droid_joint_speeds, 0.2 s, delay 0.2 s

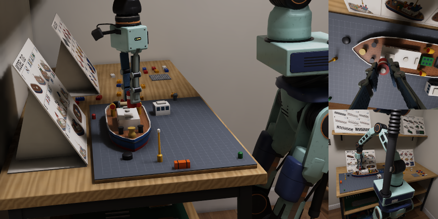R joints -11 41 14 92 -12 49 6, 536 193 959, 0 0 -100, 41 -91 0, 24. Torso joints 416. Base. Camera 646 1596 1321, -13 -95 -28, -99 15 -4

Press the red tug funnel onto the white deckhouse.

[0.15, 0.05, -0.06, 0.06, 0.01, -0.09, -0.08, 1.00, 0.000, 0.000, 0.000, 0.00]
